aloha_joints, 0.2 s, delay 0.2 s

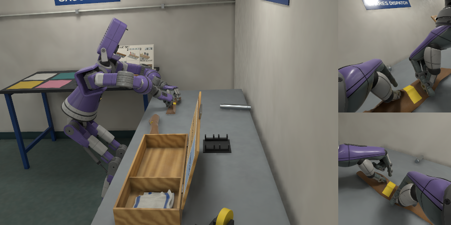R joints 135 39 -122 118 -141 41 -72, 524 -23 874, 0 38 -93, 99 12 5, 0, tips 8 54 120, 19 38 120, 6 47 65, -10 43 56. L joints 96 49 -83 116 9 -37 81, 577 32 897, 39 -41 -83, -80 30 -52, 4, tips 15 -32 125, 16 -59 126, 6 -43 75, -10 -40 66. Torso joints 361. Base. Camera 795 -2041 1628, -12 92 -37, 99 11 -6
[1.682, 0.850, -1.453, 2.017, 0.161, -0.643, 1.411, 0.04, 0.015, -0.032, 0.125, 0.016, -0.059, 0.126, 0.006, -0.043, 0.075, -0.010, -0.040, 0.066, 2.349, 0.676, -2.125, 2.056, -2.454, 0.712, -1.252, 0.00, 0.008, 0.054, 0.120, 0.019, 0.038, 0.120, 0.006, 0.047, 0.065, -0.010, 0.043, 0.056, 0.361, 0.000, 0.000, 0.000]

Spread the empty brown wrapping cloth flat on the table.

[1.665, 0.862, -1.449, 2.032, 0.147, -0.645, 1.415, 0.00, 0.015, -0.040, 0.125, 0.017, -0.049, 0.125, 0.006, -0.043, 0.075, -0.010, -0.040, 0.066, 2.344, 0.674, -2.126, 2.052, -2.456, 0.710, -1.252, 0.00, 0.018, 0.074, 0.109, 0.023, 0.022, 0.109, 0.006, 0.045, 0.064, -0.010, 0.043, 0.057, 0.361, 0.000, 0.000, 0.000]
